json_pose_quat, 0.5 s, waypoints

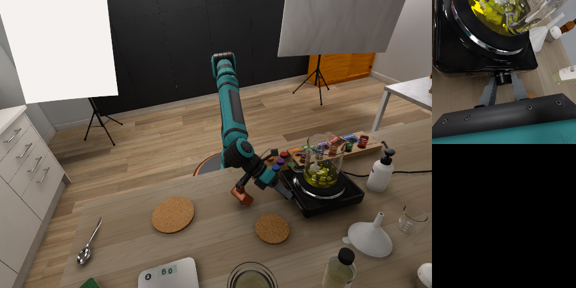R 682 0 949, 51 56 -65, 81 -5 59, 31. Base. Camera 1166 -327 1603, -79 17 -59, 28 95 -12
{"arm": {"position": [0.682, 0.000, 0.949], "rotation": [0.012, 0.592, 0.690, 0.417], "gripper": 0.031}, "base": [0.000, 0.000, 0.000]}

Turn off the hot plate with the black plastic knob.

{"arm": {"position": [0.681, 0.000, 0.949], "rotation": [0.011, 0.591, 0.691, 0.417], "gripper": 0.000}}
